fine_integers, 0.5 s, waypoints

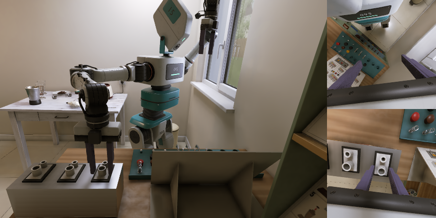R 297 -667 155, 0 0 -100, 78 63 0, 46. L 320 40 546, 0 0 -100, 0 100 0, 128. Base. Camera 720 -933 539, -54 78 -33, 81 59 5
29683,-66670,15464,-13537,-28328,-19,4581,31985,3978,54563,16,-31408,-7,12800,0,0,0

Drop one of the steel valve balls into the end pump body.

27250,-59826,18248,-13447,-28409,75,3181,31973,4068,54520,11,-31409,-8,12800,-24,-1,-5
